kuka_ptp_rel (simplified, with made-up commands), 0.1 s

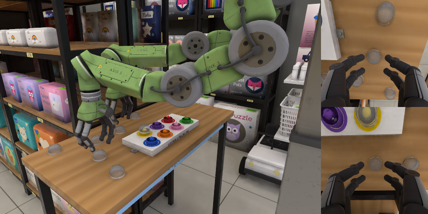R joints -32 29 42 18 145 109 87, 555 97 65, 0 -1 -100, -1 100 -1, 46, tips 18 -31 147, 18 31 147, -18 31 147, -18 -31 147. L joints 12 -24 72 54 45 -127 -56, 461 281 59, 0 0 -100, -1 100 0, 47, tips 18 31 147, 18 -31 147, -18 -31 146, -18 31 147. Torso joints 759. Base. Camera -101 649 403, 59 -74 -33, -79 -62 -2

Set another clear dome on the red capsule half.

R: PTP_REL {A1 -0.09, A2 0.67, A3 -0.87, A4 -0.15, A5 0.22, A6 -0.47, A7 0.32}
L: PTP_REL {A1 0.08, A2 0.14, A3 -0.15, A4 -0.07, A5 -0.04, A6 0.10, A7 -0.14}
L: GRIP(47.0)
